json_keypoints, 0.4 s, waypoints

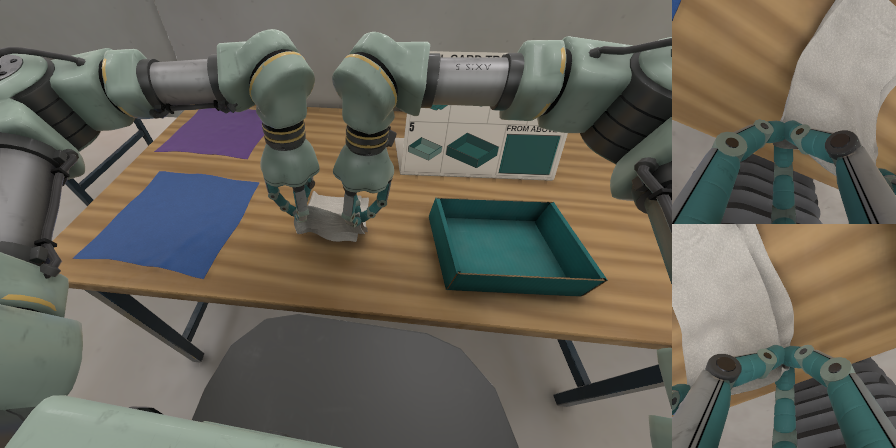R 447 20 915, 0 0 -100, -80 -59 0, 0, tips 0 -6 146, 3 3 147, -10 7 146. L 442 139 914, 0 0 -100, 89 -46 0, 1, tips 0 6 147, 4 -2 146, -11 -7 146. Base. Head 9 49. Camera 104 13 1280, 65 10 -75, 15 -99 0
{"right": {"points": [446.5, 20.3, 1035.2, 454.6, 26.1, 915.2, 438.5, 14.2, 915.2], "thumb": [0.0, -6.3, 145.7], "index": [3.4, 3.1, 146.6], "middle": [-9.6, 6.7, 145.6]}, "left": {"points": [442.7, 139.0, 1034.2, 451.4, 134.5, 914.1, 433.2, 143.9, 914.2], "thumb": [0.0, 6.4, 146.6], "index": [4.5, -2.2, 146.3], "middle": [-11.3, -7.1, 146.1]}, "base": [0.0, 0.0, 0.000], "head": [0.149, 0.849]}

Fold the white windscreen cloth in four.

{"right": {"points": [435.7, 20.0, 1091.1, 450.5, 30.8, 971.1, 420.9, 8.9, 971.1], "thumb": [0.0, 11.5, 135.0], "index": [-21.0, -11.9, 126.8], "middle": [12.0, -6.5, 130.1]}, "left": {"points": [431.9, 139.2, 1090.2, 448.0, 131.0, 970.2, 415.2, 147.9, 970.3], "thumb": [0.0, -13.5, 134.2], "index": [-19.5, 11.6, 126.6], "middle": [11.7, 7.0, 130.0]}, "base": [0.0, -0.1, 0.000], "head": [0.152, 0.850]}
